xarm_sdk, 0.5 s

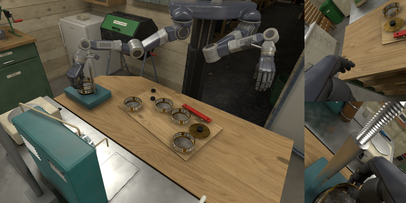R 323 -814 979, 0 -1 -100, 86 -51 1, 0, tips 16 37 124, 25 52 125, 6 52 125, -10 43 56, -22 42 51. L 451 142 1069, 0 0 -100, -94 34 0, 96, tips 15 12 123, 21 -106 124, 4 -106 125, -13 -107 122, -28 -104 102. Base. Camera 1277 -480 1593, -79 7 -61, 7 100 2
right.set_servo_cartesian([322.8, -814.5, 978.8, 179.6, 0.3, 59.4])
right.set_gripper_position(0)
right.move_thumb(15.8, 37.5, 124.2)
right.move_index(25.0, 51.8, 125.2)
right.move_middle(5.8, 51.7, 125.4)
right.move_ring(-10.3, 42.6, 56.1)
right.move_little(-21.9, 41.7, 50.7)
left.set_servo_cartesian([450.9, 141.6, 1068.6, -179.8, 0.1, -109.7])
left.set_gripper_position(850)
left.move_thumb(15.1, 12.0, 123.1)
left.move_index(21.1, -105.7, 124.2)
left.move_middle(4.0, -106.2, 125.3)
left.move_ring(-12.5, -106.9, 121.5)
left.move_little(-28.1, -104.4, 102.2)
base.move(0.0, 0.0, 0.0)

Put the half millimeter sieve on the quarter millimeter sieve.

right.set_servo_cartesian([322.4, -814.5, 977.6, 179.7, 0.3, 59.4])
right.set_gripper_position(235)
right.move_thumb(14.7, 26.4, 124.2)
right.move_index(24.8, 67.0, 124.9)
right.move_middle(5.6, 67.9, 125.1)
right.move_ring(-10.3, 41.7, 60.1)
right.move_little(-20.9, 39.6, 55.8)
left.set_servo_cartesian([451.0, 141.2, 1068.7, -179.9, 0.0, -109.7])
base.move(0.0, 0.2, 0.0)
